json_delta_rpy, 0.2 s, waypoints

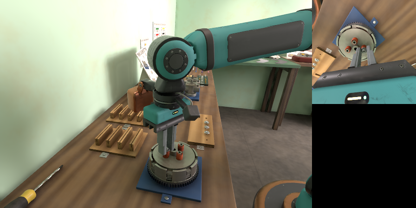R 642 372 88, 0 0 -100, 47 88 0, 17. Camera 533 744 371, 32 -86 -39, -93 -36 1

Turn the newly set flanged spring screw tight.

{"arm": {"position": {"x": 0.3, "y": 0.2, "z": -0.4}, "rotation": {"roll": -0.1, "pitch": -0.3, "yaw": -58.2}, "grip": 0.00}}
